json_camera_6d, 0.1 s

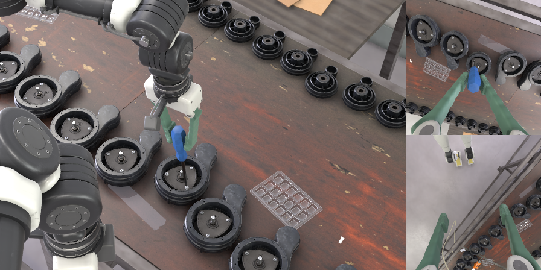R -154 217 905, -3 64 77, -12 -76 64, 124. L -43 5 1349, 8 61 79, -86 -37 36, 23. Camera 1241, 3 -64 -77
{"right": {"position": [-0.154, 0.217, 0.905], "rotation": [-0.993, 0.071, -0.097, -0.117, -0.764, 0.635], "gripper": 0.124}, "left": {"position": [-0.043, 0.005, 1.349], "rotation": [-0.510, 0.707, -0.489, -0.856, -0.366, 0.365], "gripper": 0.023}}

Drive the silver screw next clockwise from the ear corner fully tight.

{"right": {"position": [-0.154, 0.216, 0.905], "rotation": [-0.993, 0.071, -0.097, -0.117, -0.764, 0.635], "gripper": 0.124}, "left": {"position": [-0.043, 0.008, 1.352], "rotation": [-0.510, 0.707, -0.489, -0.856, -0.365, 0.365], "gripper": 0.000}}
